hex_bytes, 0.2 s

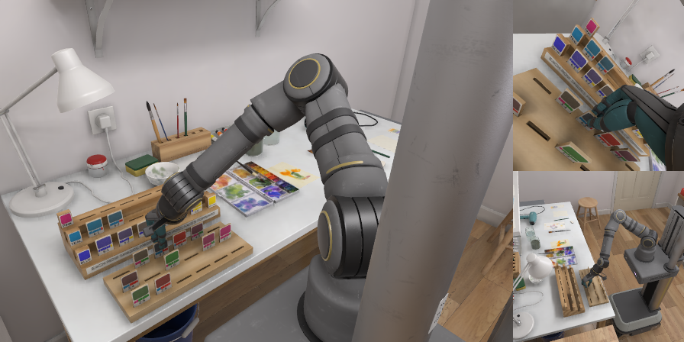R -212 575 672, 0 100 0, -66 0 75, 2, tips 13 32 106, 18 46 106, 3 46 106. Base. Camera 634, 1 49 87, 100 -2 0

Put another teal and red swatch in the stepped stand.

7FB8007C0800800800FFF8058697E17FC7F37F57FE7C97FB800800800
